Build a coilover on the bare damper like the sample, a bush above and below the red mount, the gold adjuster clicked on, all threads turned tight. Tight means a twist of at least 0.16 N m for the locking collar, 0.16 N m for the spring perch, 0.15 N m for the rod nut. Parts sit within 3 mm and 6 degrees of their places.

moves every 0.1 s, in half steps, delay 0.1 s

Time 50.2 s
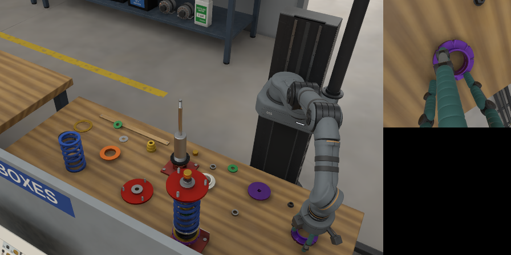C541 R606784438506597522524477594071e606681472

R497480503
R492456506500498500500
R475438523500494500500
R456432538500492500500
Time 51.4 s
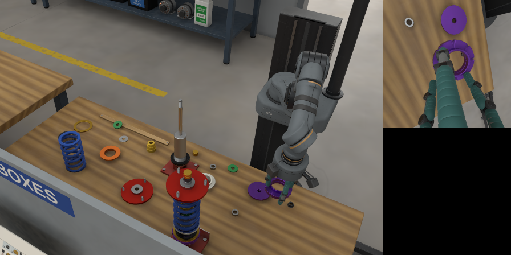C541 R579744462502598521507479598071e595650499

R441426554503490500500
R439424555503490500500
R439424555503488500500
R438424553503488500500
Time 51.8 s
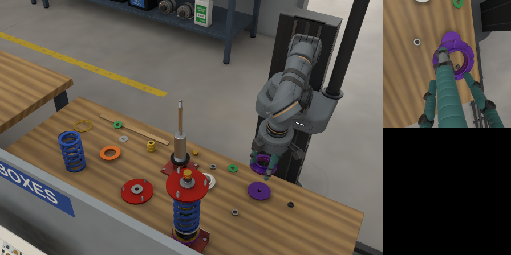C541 R566728474500598521499479598071e591643511

R439426552503490500500
R439426552503488500500
R436426555503486500500
R432428556503484500500
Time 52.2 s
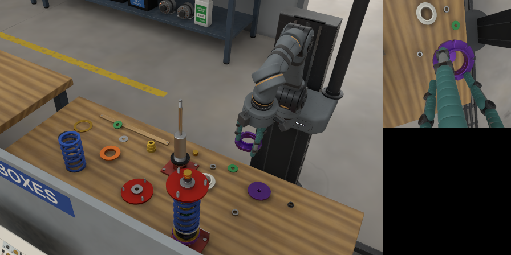C541 R553712485497598521490478597071e586640520

R431434554503482500500
R428438554503478500500
R422444556502472499500
R418450554500468500500
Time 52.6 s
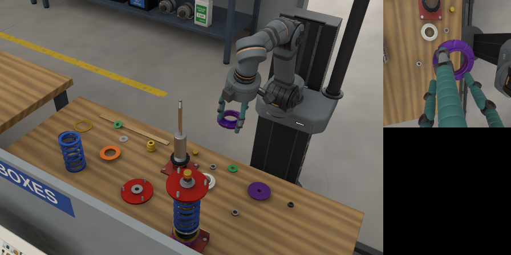C541 R538699497494598521473478594071e578640526

R418460549501466502500
R423472545501464502500
R428482538501464502500
R431488536501464502500
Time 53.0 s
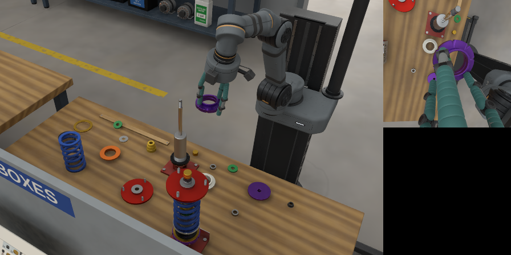C541 R521692507489598519450478584071e570640531

R433490534501462502500
R434490533501462502500
R438490532501466502500
R448496527501472502500
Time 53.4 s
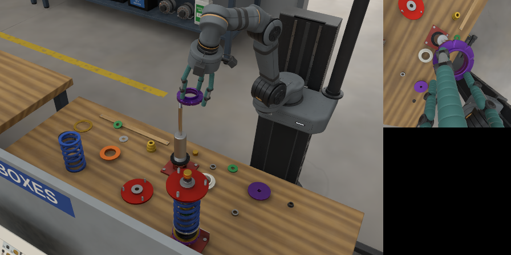C541 R507690514484598516429478567071e563640535

R467516517500482500500
R485540507
R498570501500498503500
R502594499500500503500
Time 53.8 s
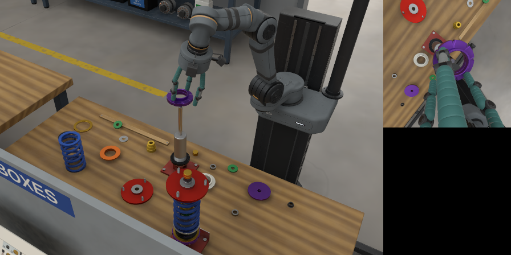C541 R502699517483597514423478560071e563640538

R503604497
R502602499
R504584499500502503500
R504562499
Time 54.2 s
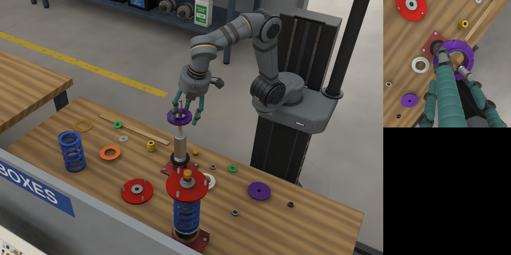C541 R502720517482597515424477560071e565639537

R504532499501500502500
hold
hold
hold
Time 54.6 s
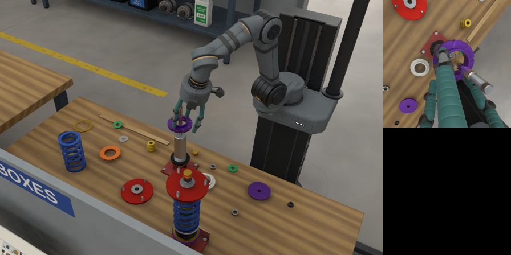C541 R503724516481597515424476560071e565640537

R501522502501500502500
R501546502503500503500
R501552502503500503500
R503544500
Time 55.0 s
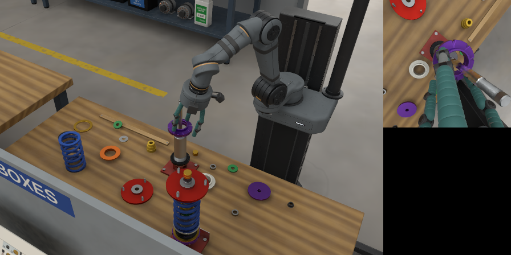C541 R503732517480597516424474560071e564640535

R503536500500500503500
R500528500
R500526500
R500532500
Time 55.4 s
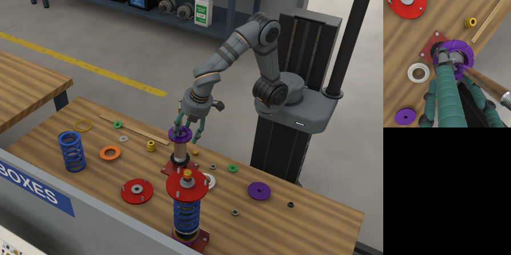C541 R503739517479596516424473560071e563641533

R500550500
R500568500
R500578500
R500576500500500500500
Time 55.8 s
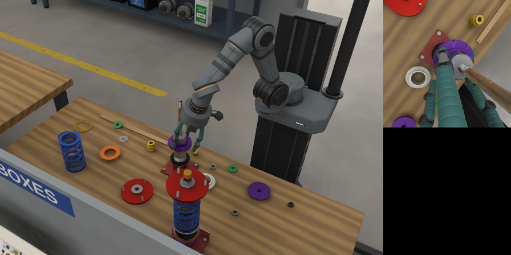C541 R503753517479596516424474560071e557644529

R501558502
R503540500
R502528499
R500526500
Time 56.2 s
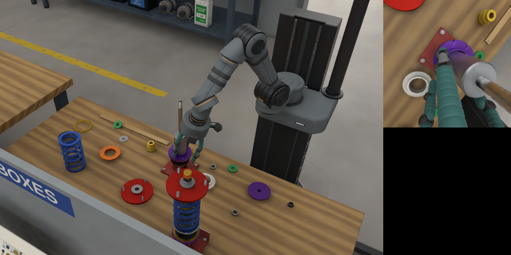C541 R503763517479596516424474560071e552648525

R500516500
R500504500
hold
hold
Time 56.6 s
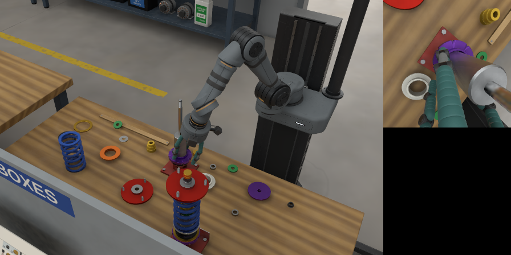C541 R503766517479596516424474560071e551649524

R499500498500516500500
R495500497500536500500
R489500493500560500500
R485500491500580500500
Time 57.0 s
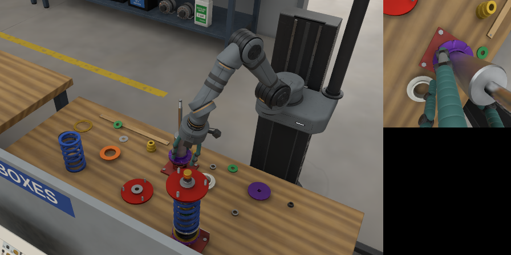C541 R502766515484596521442473577071e548651521

R482500494500592500500
R481500495500594500500
R480500501498596501500
R480500504498596501500
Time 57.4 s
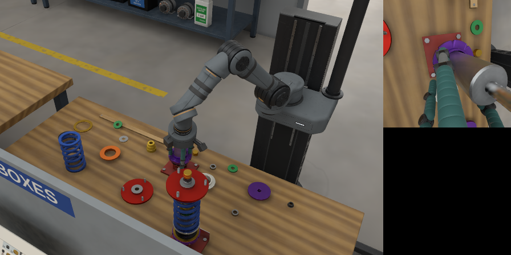C541 R498766514502596527506473596071e538660518

R481500508498596501500
R482500510498596501500
R485500513498598501500
R487500516498598501500
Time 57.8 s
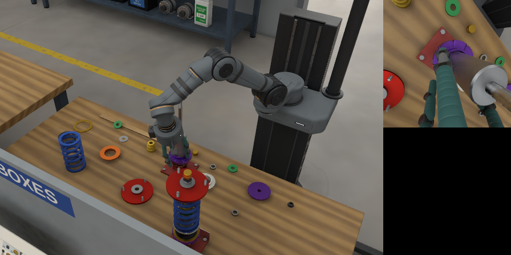C541 R494766516519596519568473568071e528667523

R490500519498596501500
R492500519498596501500
R496500521500596500500
R499500521500596500500
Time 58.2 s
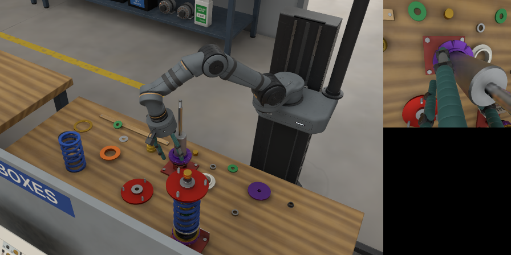C541 R492766520526597501596474505071e524667532

R504500520499594498500
R508500519499594498500
R510500518499596498500
R513500515500596500500
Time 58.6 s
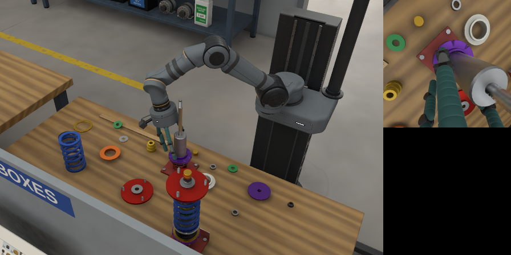C541 R493766524520596483575474440071e529663540

R516500513500592500500
R515500509499586498500
R512500505499568498500e543488506
R508498504502544499500
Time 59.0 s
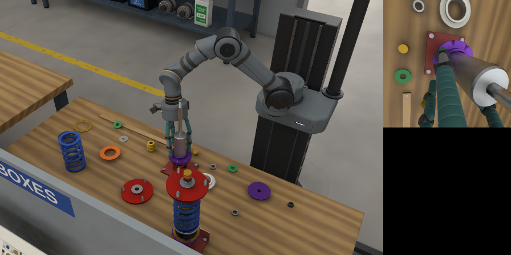C541 R497766526506596474525473407071e539659543

R504498502502522499500
hold
hold
R498498501500500497540
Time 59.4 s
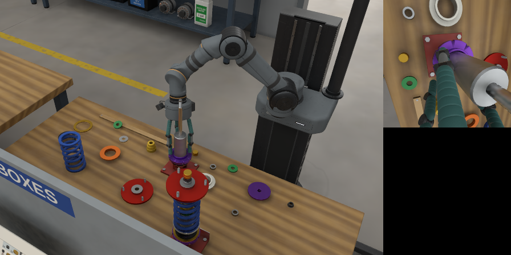C541 R497766527504596474516474405071e541658543

R498498501500500497540
R498498501499500498540
R502502499500500500540
R502502499500500500537
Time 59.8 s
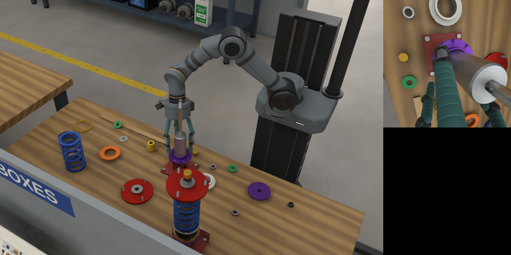C541 R497766527504596474516473405092e541658543

hold
hold
hold
hold
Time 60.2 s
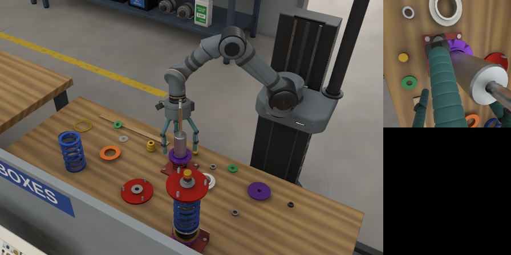C541 R497766527504596474516473405121e541658543

hold
R500500500500496500500
R495500504503482500500
R491500505506462501500
R484504500504436502500
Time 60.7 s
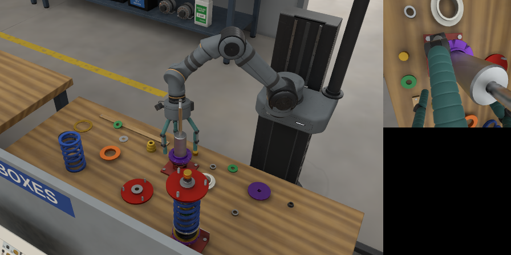C541 R497766527506597475525475407121e539659543

R480506491501412502500
R479506484500398500500
R482506478500396500500
R487506475500394500500
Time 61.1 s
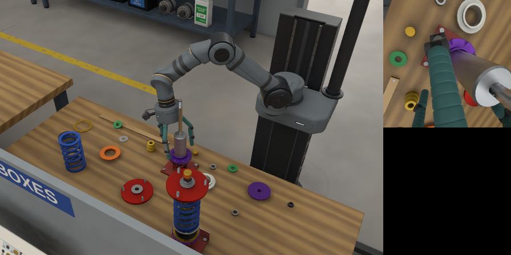C541 R492767525519597485578476442121e528665538

R491506474500394500500
R497506471500394500500
R503506472498396501500
R510504474498394501500
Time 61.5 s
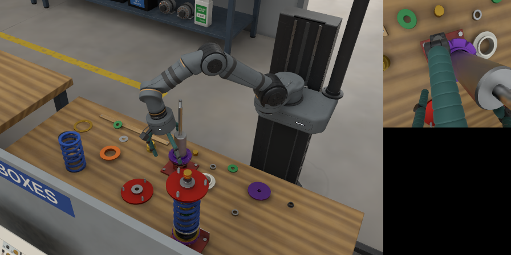C541 R491768519525597504596475515121e524669529

R514504476500394503500
R518506478501394502500
R522506482500394500500
R524504488500394500500
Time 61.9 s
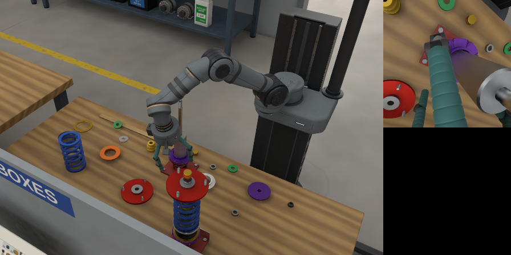C541 R494769514514597520556476579121e531666520

R526504494501394502500
R527504498501394502500
R528504503500396500500
R524504511500398500500
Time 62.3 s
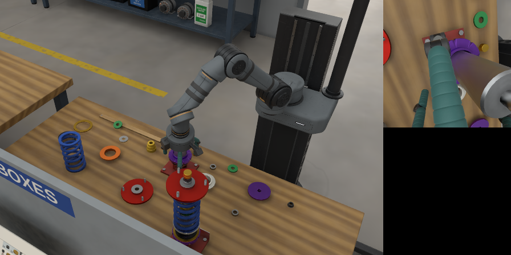C541 R500770513495597524481476595121e543657518

R521504514502406499484
R516502510502428499500
R509502508500452500500
R505502506500476500500
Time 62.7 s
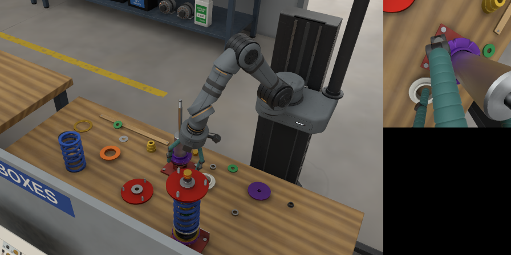C541 R504771515482597516428476565109e548651522

R500502503502496499500
R496502498502516499500
R493502495502534499500
R488502492500560497507
